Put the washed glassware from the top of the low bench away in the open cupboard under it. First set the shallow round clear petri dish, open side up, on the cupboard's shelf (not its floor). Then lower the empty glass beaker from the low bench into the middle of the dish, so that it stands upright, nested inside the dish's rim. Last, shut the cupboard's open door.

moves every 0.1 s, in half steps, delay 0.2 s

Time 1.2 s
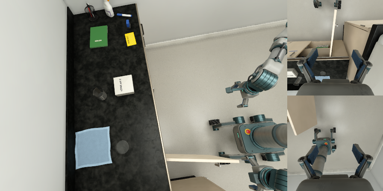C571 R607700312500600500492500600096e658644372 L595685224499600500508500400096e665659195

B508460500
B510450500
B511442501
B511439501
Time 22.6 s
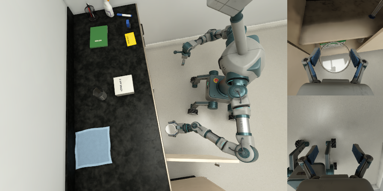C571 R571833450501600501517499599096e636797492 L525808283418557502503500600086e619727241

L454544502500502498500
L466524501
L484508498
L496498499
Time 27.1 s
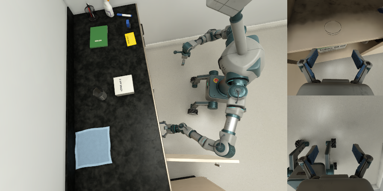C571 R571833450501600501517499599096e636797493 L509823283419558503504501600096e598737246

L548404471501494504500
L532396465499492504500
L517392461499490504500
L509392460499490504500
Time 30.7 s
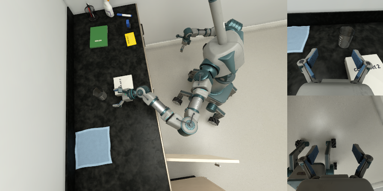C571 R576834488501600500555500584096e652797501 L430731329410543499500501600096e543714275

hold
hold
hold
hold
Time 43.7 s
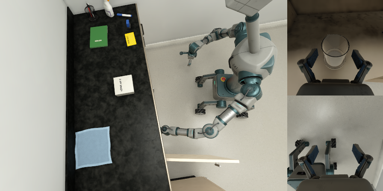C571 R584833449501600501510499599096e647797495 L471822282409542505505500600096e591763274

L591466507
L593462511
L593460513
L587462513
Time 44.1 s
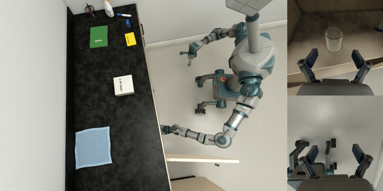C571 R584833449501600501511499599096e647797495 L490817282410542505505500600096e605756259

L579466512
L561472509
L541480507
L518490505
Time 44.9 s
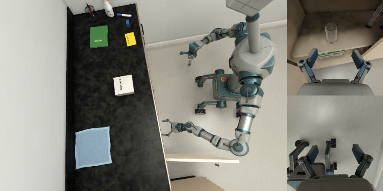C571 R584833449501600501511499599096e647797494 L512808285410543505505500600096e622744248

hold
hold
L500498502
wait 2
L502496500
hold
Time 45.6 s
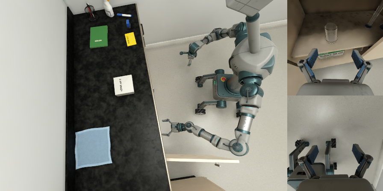C571 R584833449501600501510499599096e647797494 L512808285410543505505500600096e622744248

L512488495500498498460
L527472486502492494460
L544454473503486488460
L559440463503480484460
L569432459503478482460
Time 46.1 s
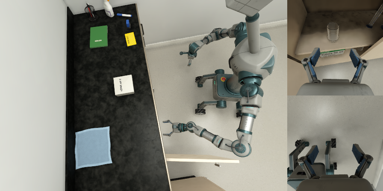C571 R584833449501600501510499599096e647797494 L516805283411546501501499600078e624741247

L573428456502478480460
L575428456502476480469
L575428456504476480500e564450497
L573430454504476478500
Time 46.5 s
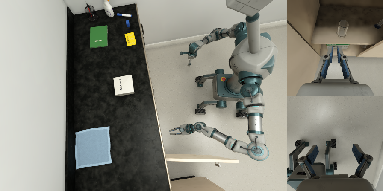C571 R584833449501600501511499599096e647797494 L531791274419558488485498599003e636727243

L568428449504478476500
L560428443506478473500
L549426436510480471500
L537430429512482469500e519478507
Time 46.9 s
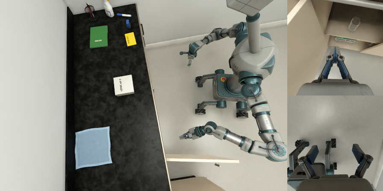C571 R584834449501600501511499599096e647797494 L546777263433571478468499595000e651715244

L526432424512484469500e502498500
L520440416512488471500
L515452407510490477500
L508470399507492485500
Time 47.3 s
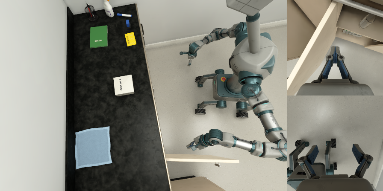C571 R584833449501600501511499599096e647797494 L553763248454586478456500590000e658709245

L502482394504496494500
L500500398
L501522406
L499546430
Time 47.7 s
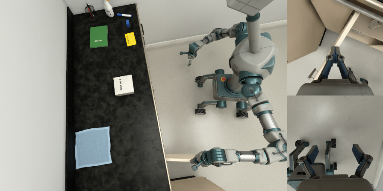C571 R584834449501600501510499599096e647797494 L555757225463591481452499588000e656710245

L501568462
L502576494
L502568520e490516497
L503546540
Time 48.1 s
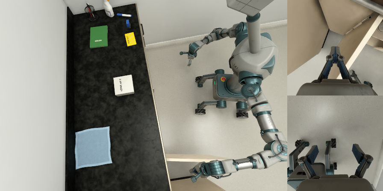C571 R584833449501600501511499599096e647796494 L554770213463591481452499588000e653712244

L506522556496502502500
L509506566494504506500
L512504575495506512500
L514510583493506515500
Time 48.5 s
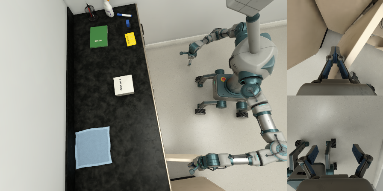C571 R584833448501600501510499599096e647797495 L555779221461590479453500588000e654712244

L508506582491508517500
L500506582491508519500e508506499
L492506583493508519500
L484506581493508519500
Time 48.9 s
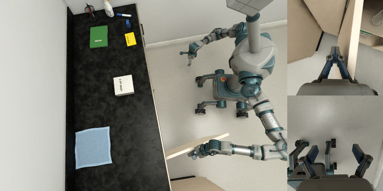C571 R585834449501600501511499599096e647797495 L557781239451584476457500590000e659708246

L476506582493508517500
L468506583493508517500
L462508583493508519500
L452508584493508519500
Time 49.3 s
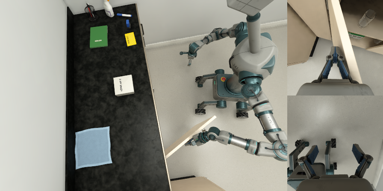C571 R584833449501600501510499599096e647796494 L552783256439575474461500592000e657711245

L447504574493508519500
L445504566493508519500
L442506559495506516500
L442504551495504514500
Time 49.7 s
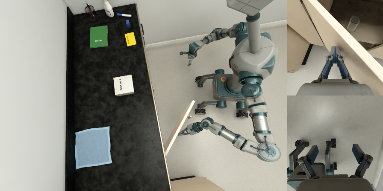C571 R584834449501600501510499599096e647797494 L542785273428565475467500594000e645721243

L443502544495506512500
L445502536497506512500
L446502530497504512500
L448500526497504512500
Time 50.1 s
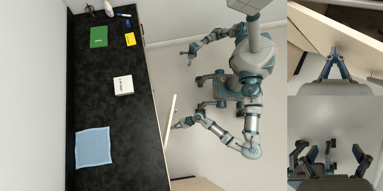C571 R584833449501600501510499599096e647796494 L528787283421556476471500596000e630731244

L452500522497504510500
L455500517497504508500
L457500515499504508500e465518515
L461498511499502508500
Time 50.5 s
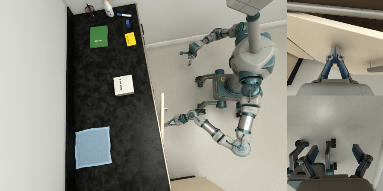C571 R584833449501600501510499599096e647796494 L517788289416550477474500597000e621739248

L463498509499502508500
L465498509498502506500
L467498509498502506500
L476498506498502504500
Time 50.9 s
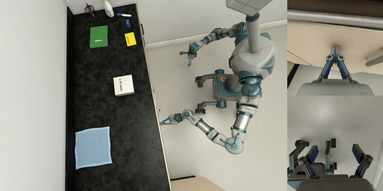C571 R584833449501600501510499599096e647797494 L508789291413545478476500597000e614743251

hold
hold
L492498501
hold
L504498504500500500540
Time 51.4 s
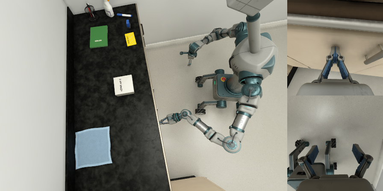C571 R585833449501600501510499599096e647797494 L505789291412542479476500597000e611745252

L527498510500500500540
L557498516500500500540
L578494518500500500540
L573496516500500500540
L555498514500500500540
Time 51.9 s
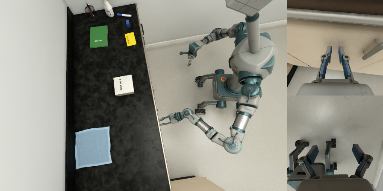C571 R584834449501600501511499599096e647797494 L510789293412542479476500597031e614744251

L535496509500500500530
hold
hold
hold
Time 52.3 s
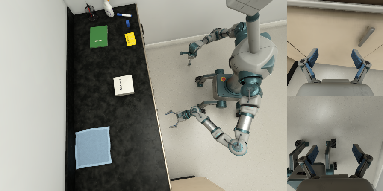C571 R584833449501600501511499599096e647797494 L522789296412542479477499597096e619742248

hold
hold
hold
hold
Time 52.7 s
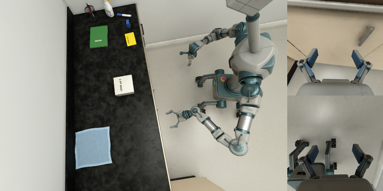C571 R584833449501600501511499599096e647797494 L523789296412543479476499597096e619741248

hold
hold
hold
hold
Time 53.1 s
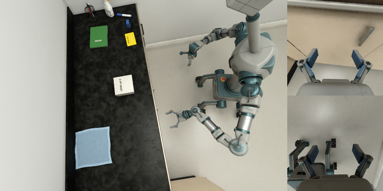C571 R584833449501600501510499599096e647797494 L523789296412543479476499597096e619741248

done
